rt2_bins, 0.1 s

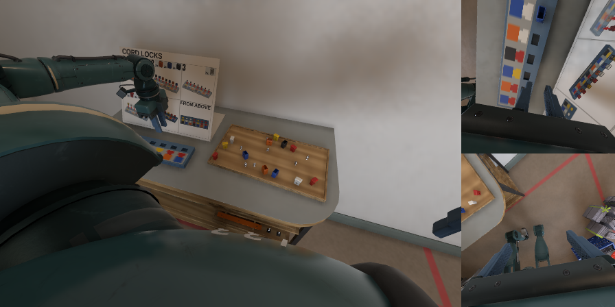R 343 -176 1032, 0 0 -100, 0 -100 0, 110. L 326 574 858, 0 0 -100, 90 43 0, 25. Base. Head 40 48. Camera 90 50 1281, 52 43 -74, 64 -77 0

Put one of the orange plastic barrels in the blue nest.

0 128 128 128 128 128 128 0 141 112 127 128 128 130 196 128 128 128 128 128
